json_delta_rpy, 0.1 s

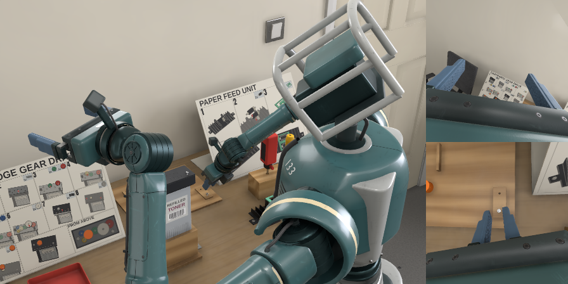R 498 -437 66, 47 -21 -86, -41 -91 0, 21. L 474 295 679, 95 -30 -11, -30 -95 7, 110. Base. Camera -97 1033 1184, 32 -80 -52, -93 -37 0

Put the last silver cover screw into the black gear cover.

{"right": {"position": {"x": 0.2, "y": -0.1, "z": -2.9}, "rotation": {"roll": 0.0, "pitch": 0.0, "yaw": -0.1}}}
